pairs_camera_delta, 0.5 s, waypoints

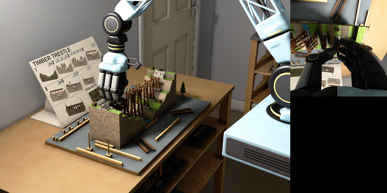R -113 1 1555, -5 94 33, -52 25 -81, 4, tips 0 -15 176, 30 10 177, 0 12 179, -30 9 178. Base. Camera 834, -1 -91 -42

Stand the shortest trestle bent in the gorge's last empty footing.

position x=+1 y=+8 z=+1 rotation rx=-0.8 ry=-1.2 rz=-1.4 grip=-4 thumb thumb_x=+0 thumb_y=+4 thumb_z=-1 index index_x=+0 index_y=+0 index_z=+0 middle middle_x=+0 middle_y=-5 middle_z=-2 ring ring_x=+0 ring_y=-1 ring_z=+0
